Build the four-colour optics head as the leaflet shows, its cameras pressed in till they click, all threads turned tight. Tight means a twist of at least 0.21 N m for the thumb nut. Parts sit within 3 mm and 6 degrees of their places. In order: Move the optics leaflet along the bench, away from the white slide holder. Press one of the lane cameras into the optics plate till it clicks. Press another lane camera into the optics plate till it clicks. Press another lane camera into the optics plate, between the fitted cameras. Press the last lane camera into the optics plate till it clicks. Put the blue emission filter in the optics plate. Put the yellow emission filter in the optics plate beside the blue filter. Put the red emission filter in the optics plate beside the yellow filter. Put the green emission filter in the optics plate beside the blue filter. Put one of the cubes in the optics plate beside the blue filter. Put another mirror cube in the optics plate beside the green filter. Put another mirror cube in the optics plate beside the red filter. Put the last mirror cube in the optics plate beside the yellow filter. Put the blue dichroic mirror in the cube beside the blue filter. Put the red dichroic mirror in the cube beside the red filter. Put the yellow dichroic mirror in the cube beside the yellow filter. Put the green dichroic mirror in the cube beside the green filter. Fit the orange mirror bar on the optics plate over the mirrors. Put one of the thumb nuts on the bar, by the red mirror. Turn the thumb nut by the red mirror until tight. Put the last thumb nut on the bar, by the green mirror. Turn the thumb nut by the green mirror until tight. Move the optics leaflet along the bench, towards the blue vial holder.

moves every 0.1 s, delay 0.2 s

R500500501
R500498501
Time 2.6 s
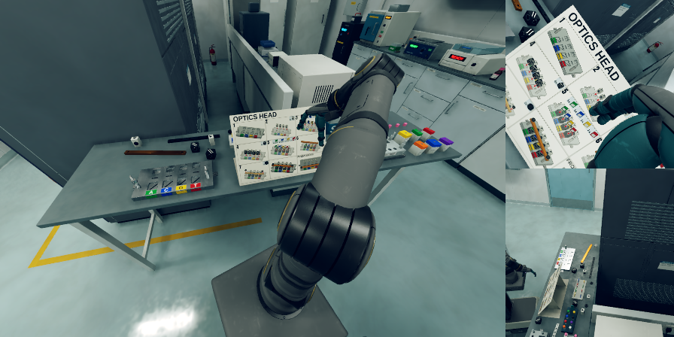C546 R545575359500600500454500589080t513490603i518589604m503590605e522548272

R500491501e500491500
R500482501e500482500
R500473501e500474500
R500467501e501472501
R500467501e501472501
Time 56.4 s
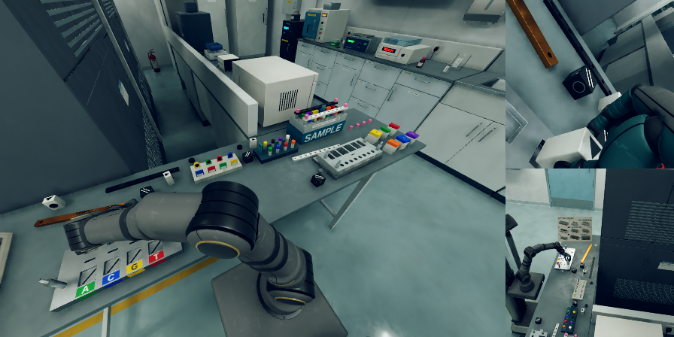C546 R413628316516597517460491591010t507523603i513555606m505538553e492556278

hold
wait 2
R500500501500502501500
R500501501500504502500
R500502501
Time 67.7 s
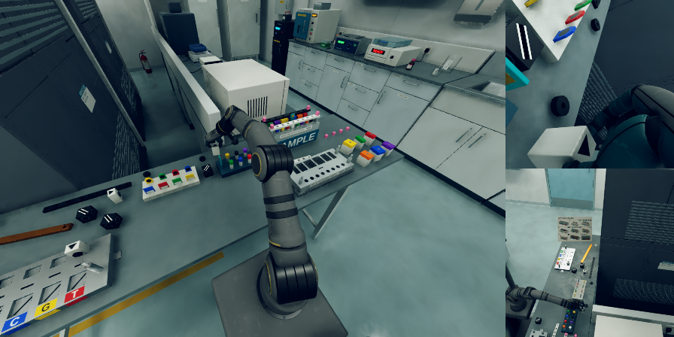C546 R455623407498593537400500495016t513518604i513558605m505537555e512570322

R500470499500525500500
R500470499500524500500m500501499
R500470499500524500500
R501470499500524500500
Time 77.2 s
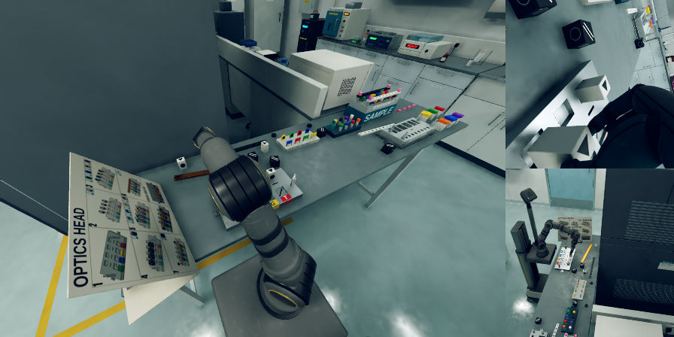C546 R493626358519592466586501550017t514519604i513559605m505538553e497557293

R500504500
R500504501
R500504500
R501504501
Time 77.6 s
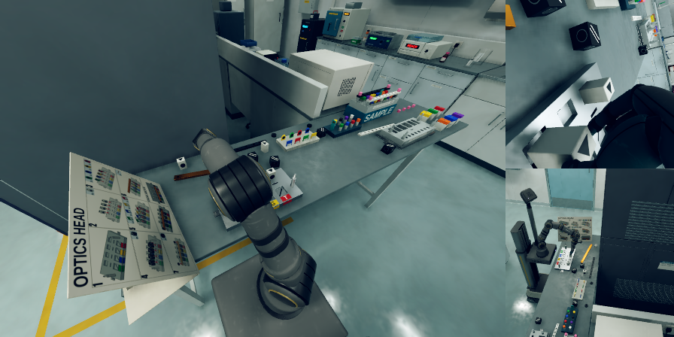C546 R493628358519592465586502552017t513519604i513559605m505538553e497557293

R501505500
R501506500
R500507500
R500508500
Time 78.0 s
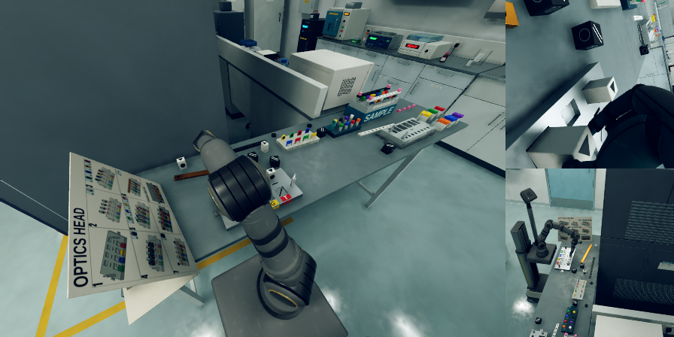C546 R493629358519592466586502552016t513519604i513559605m505538553e496557293

R500510500
R500508500i505469487
R501508500
R501509500
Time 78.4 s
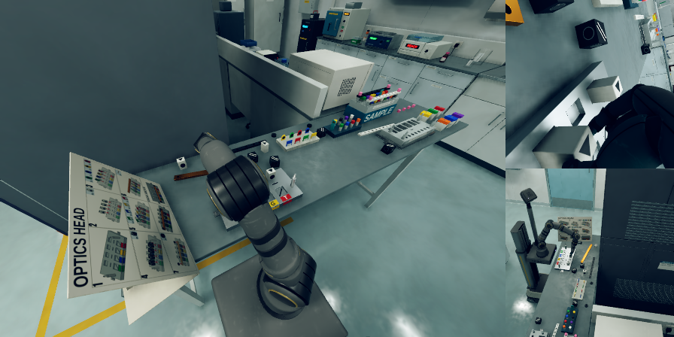C546 R493631358519592466586502552016t513519604i512559605m505538553e495557293

R501511500
R501512500
R500500501
R501498500
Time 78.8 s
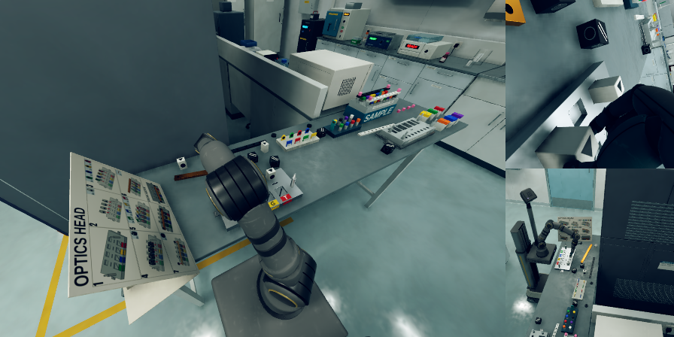C546 R493632359519592466586501551016t511519604i512559605m505538553e495558294

R501498500
hold
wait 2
R501499499t502521494i504479493
Rt500505499i501495499
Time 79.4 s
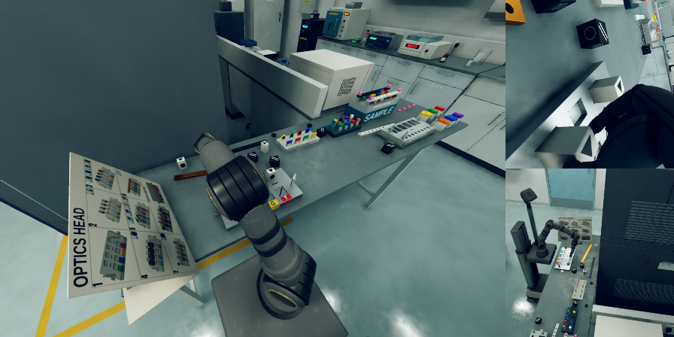C546 R493631358519592466586502552017t513519604i513559605m505538553e495557293

Rt500499500i500501500
R500499500t499499500i499501500
Rt499498500i499501500
Rt499498500i499502500
Rt500493500i500506500m500499502
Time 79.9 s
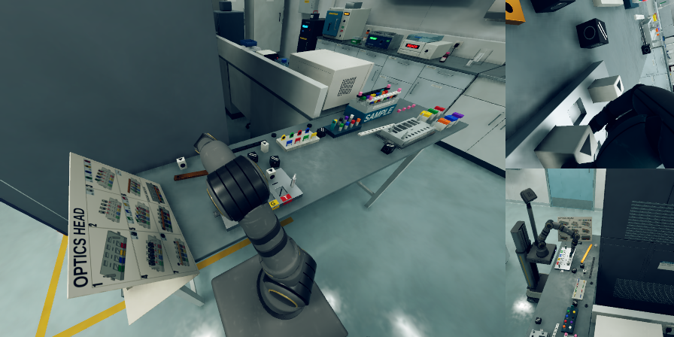C546 R493631358519592465586502552020t513517604i512562605m505538553e496557293

Rt500495500i500507500m500500505
Ri500504500m500500505
Ri500501500m500500505
R501494501t500501500m500500504
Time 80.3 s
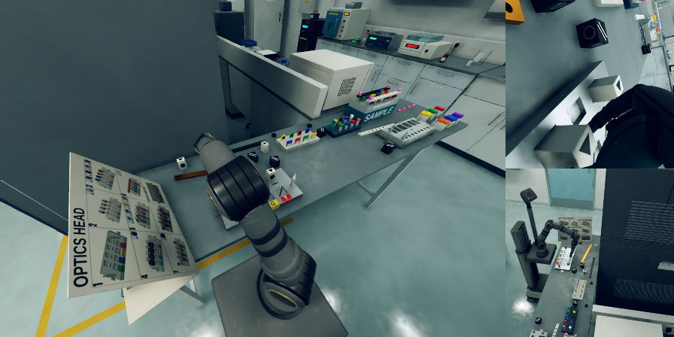C546 R493631358519592465586502552028t513511604i512568605m505537557e496557293

R501484501500499501500m500499504
R498471501501495501500
R494462502502488502500
R487457505504482502500
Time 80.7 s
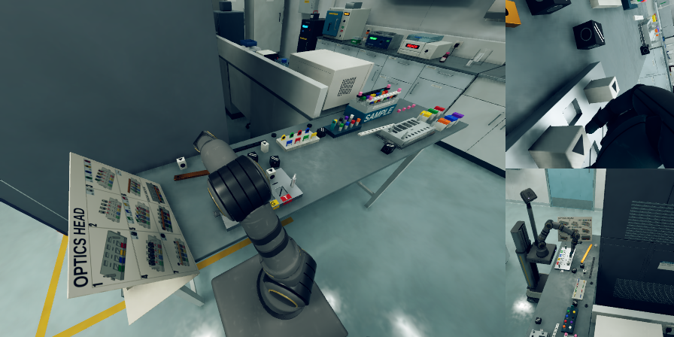C546 R493627358519592466585502553027t513512604i512567605m505536562e497556292

R478458509504478503500
R469464513505476504500t500502500i501497500
R461472516504476504500t500507499i501493499m500500499
R456479518504476505500t500502500i500497500m500501500
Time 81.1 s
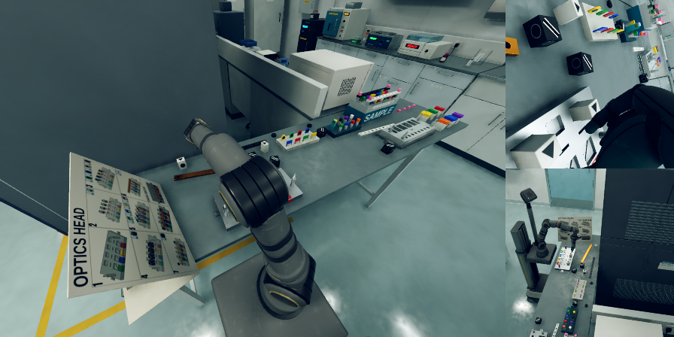C546 R487613361523594475571502571026t513513604i512567605m505536562e502553288

R453485519504476505500t500499500i500501500
R452491520504476505500m500500501
R451495520504476505500
R451497521503475506500
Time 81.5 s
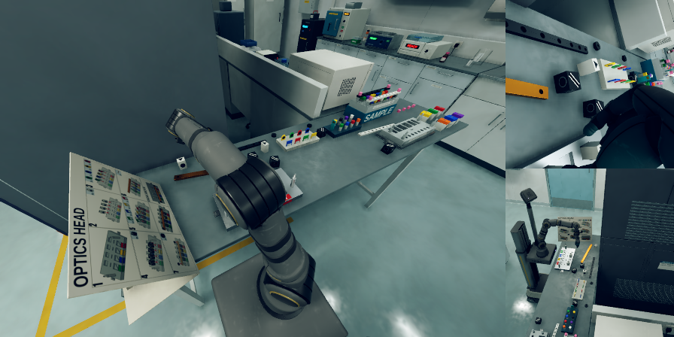C546 R470607368523596487545501589024t513514604i513565605m505537562e500554289

R451499521502475506500
R452500521502475507500
R452500521502476507500
R452500521502476507500
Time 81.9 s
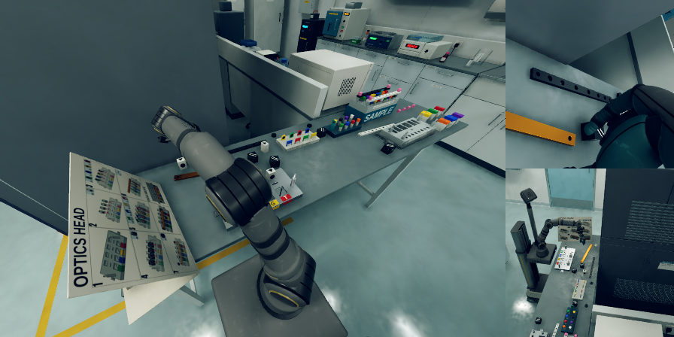C546 R453606374519598495518501598025t513513604i513565605m505537563e495557291

R452501522501476507500
R452503522500475507500
R453505522500475507500
R453509522500475507500
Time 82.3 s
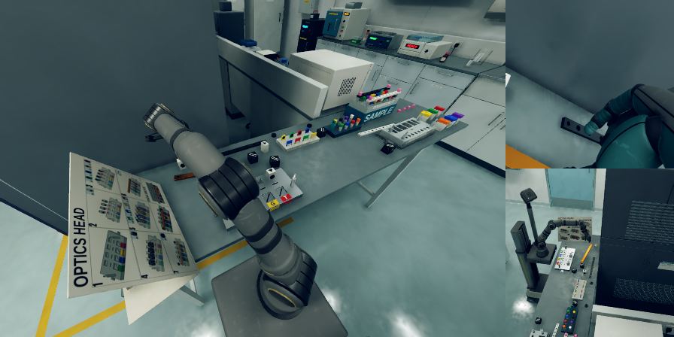C546 R436607381513599500491501600025t513513604i513565605m505537563e490562297

R454514521499476507500
R458521520499476507500
R464530518498476507500
R473533514498478507500
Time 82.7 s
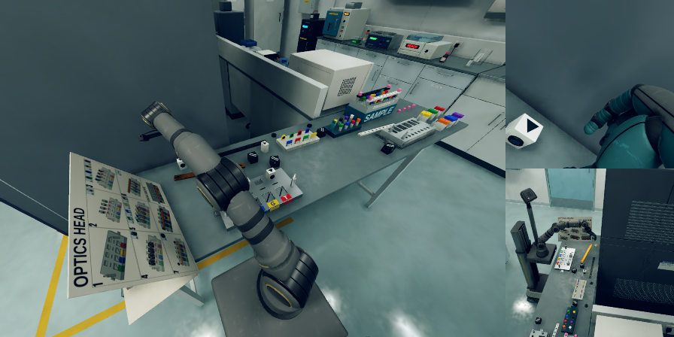C546 R421612387506600501463501593025t513513604i513565605m505537563e486571306

R483533509498482506500
R492525505499487504500
hold
hold
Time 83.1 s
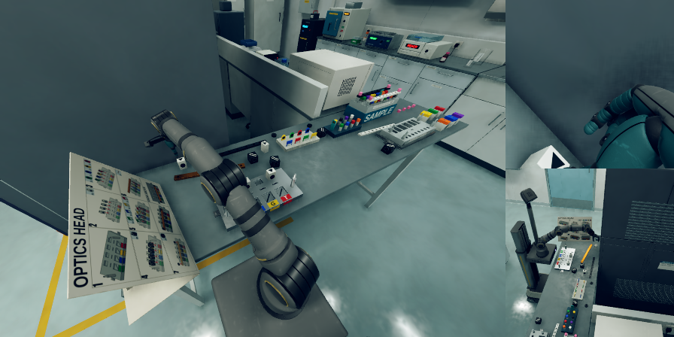C546 R415622390500600500445500584025t513513604i513565605m505537563e485577312

hold
R501500500
hold
R502501501
R505506502500504500500
R508512504500507500500
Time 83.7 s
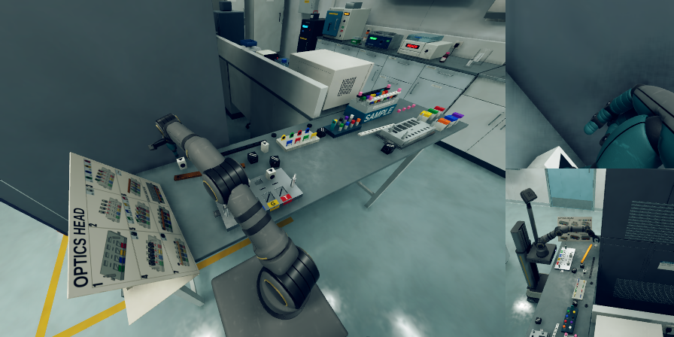C546 R415623390500600500444500583025t513513604i513565605m505537563e486577313

R508519503500508500500
R506524502499508500500t500503500i500497500
R503524501t500505500i500495500
R502522501500503500500
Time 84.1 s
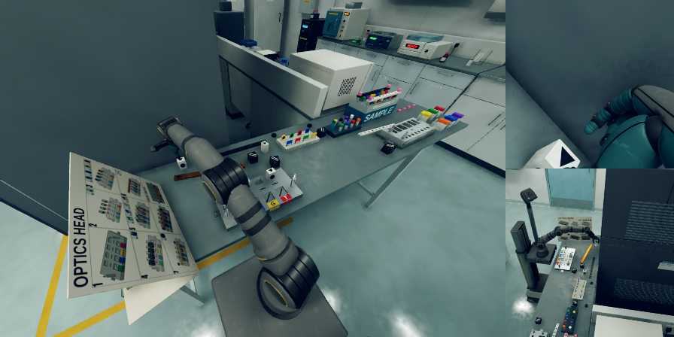C546 R417628391500600500451500587025t513513604i513565605m505537563e485576312

R501514501t500504500i500495500
R501507500t500504500i500495500
hold
Rt500503500i500495500
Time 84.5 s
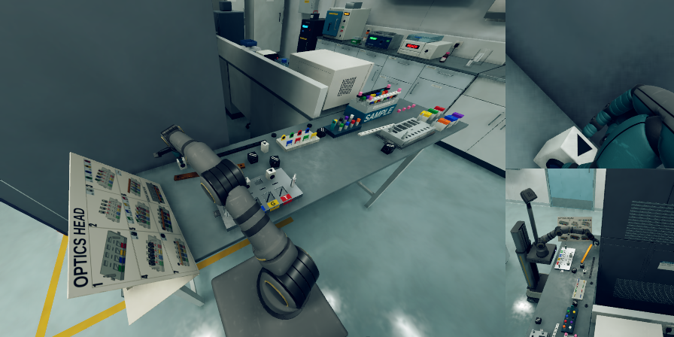C546 R417634391500600500453500588017t513518604i513560605m505537563e485577312

Rt500503500i500495500
Rt500504500i499500500
Rt501510498i502490497m500500499
Rt502522493i504478492m500500497
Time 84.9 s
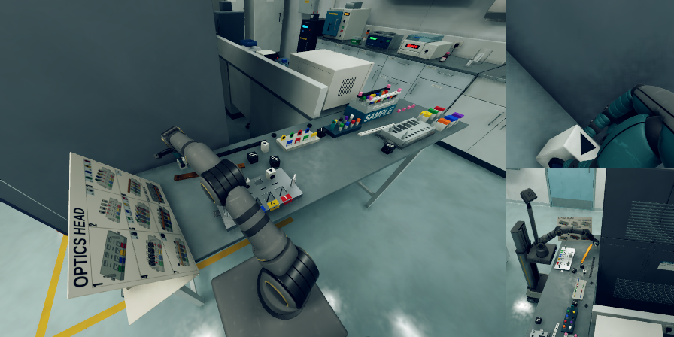C546 R417634391500600500453500588013t513520604i513556606m505537563e485577312

R500494500t503530487i506469485
R501482500m500500497
R505467499t504530487i504470485m500500497
R513452497
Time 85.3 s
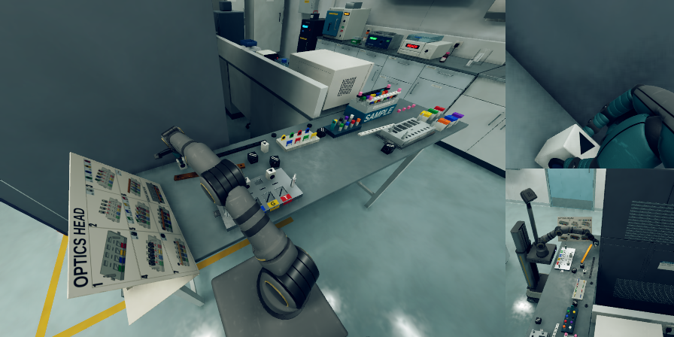C546 R417633391500600500453500588010t512523604i514555605m505537560e485577312

R525446493m500500497
R539447489
R552458485
R560470482m500500498
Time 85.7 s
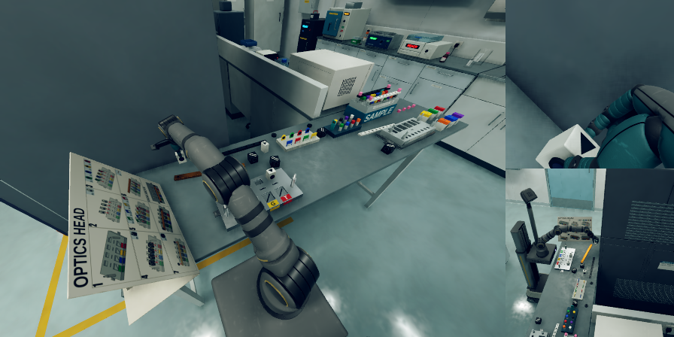C546 R422619390500600500453500588010t513523604i513555605m506537557e490569308

R566481480
R568489479
R570495479t503529487m500501498
R570499478
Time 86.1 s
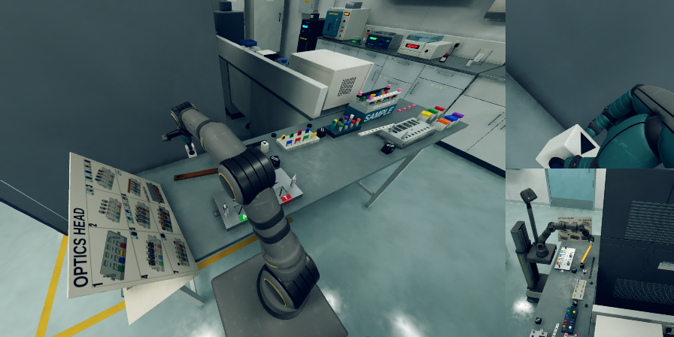C546 R441609384499600500453499588010t513523604i513555605m506537555e505555298

R570500478
R570500479
R570501479
R570503479
